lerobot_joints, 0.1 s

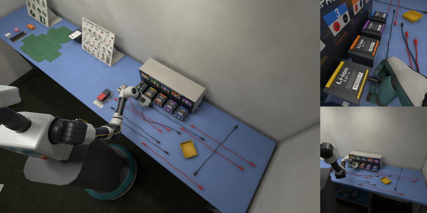R joints 17 10 79 -23 -88 132, 490 -413 27, 51 -6 -86, -52 -82 -26, 13, tips 16 27 106, 17 66 108, 7 44 67, -10 42 58, -22 41 53. Torso joints 442. Base. Camera -206 -626 1207, 48 8 -87, 13 -99 -3
{"j1.pos": 17.1, "j2.pos": 9.9, "j3.pos": 78.6, "j4.pos": -22.8, "j5.pos": -88.3, "j6.pos": 131.8, "grip.pos": 14, "thumb_x.pos": 15.8, "thumb_y.pos": 26.9, "thumb_z.pos": 106.1, "index_x.pos": 17.3, "index_y.pos": 65.9, "index_z.pos": 107.9, "middle_x.pos": 6.8, "middle_y.pos": 44.1, "middle_z.pos": 66.5, "ring_x.pos": -10.1, "ring_y.pos": 42.3, "ring_z.pos": 58.0, "little_x.pos": -22.2, "little_y.pos": 40.8, "little_z.pos": 53.2, "t1.pos": 442.1, "forward.pos": 0.0, "left.pos": 0.0, "turn_left.pos": 0.0}

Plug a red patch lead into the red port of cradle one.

{"j1.pos": 16.9, "j2.pos": 10.0, "j3.pos": 78.9, "j4.pos": -22.7, "j5.pos": -88.4, "j6.pos": 131.7, "grip.pos": 12, "thumb_x.pos": 17.0, "thumb_y.pos": 28.7, "thumb_z.pos": 106.0, "index_x.pos": 17.3, "index_y.pos": 64.9, "index_z.pos": 107.9, "middle_x.pos": 5.8, "middle_y.pos": 44.1, "middle_z.pos": 72.5, "ring_x.pos": -10.1, "ring_y.pos": 41.3, "ring_z.pos": 61.0, "little_x.pos": -22.2, "little_y.pos": 40.8, "little_z.pos": 56.2, "t1.pos": 442.1, "forward.pos": 0.2, "left.pos": -0.1, "turn_left.pos": 0.0}
